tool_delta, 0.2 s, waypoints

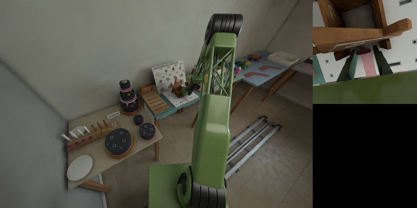R 291 747 855, -21 91 36, 87 0 50, 43. Base. Camera 1632, 0 71 70, 100 0 0

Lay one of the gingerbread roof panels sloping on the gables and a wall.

R500500500500500500501 B500500500
